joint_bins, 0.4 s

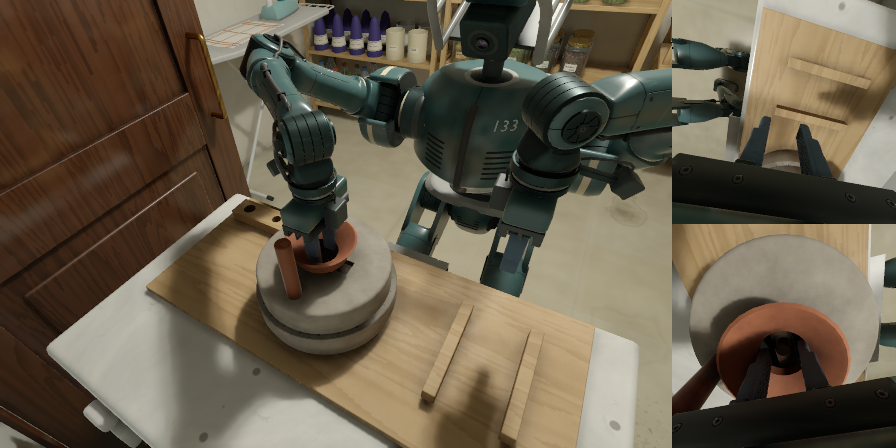R joints 127 26 -113 86 123 -88 142, 480 -119 137, 0 0 -100, -100 -1 0, 32. L joints 145 33 -121 101 -46 88 -34, 400 150 190, 0 -1 -100, 100 3 0, 33. Torso joints 254. Base. Camera 814 160 588, -60 -44 -67, -53 84 -8

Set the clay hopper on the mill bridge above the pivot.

124 129 127 132 125 133 130 93 128 128 128 128 128 128 128 76 128 128 128 128
